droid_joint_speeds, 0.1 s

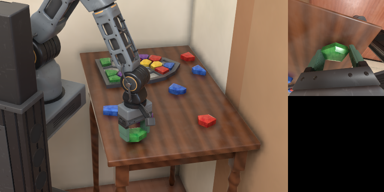R joints 94 26 127 0 27 26, 32 -357 819, 0 -1 -100, -87 50 0, 69. Torso joints 460. Base. Camera -1126 -833 1680, 81 31 -50, 38 -93 3

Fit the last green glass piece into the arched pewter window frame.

[-0.12, -0.42, 0.12, 0.00, 0.30, -0.15, 0.35, 0.000, 0.000, 0.000, 0.00]
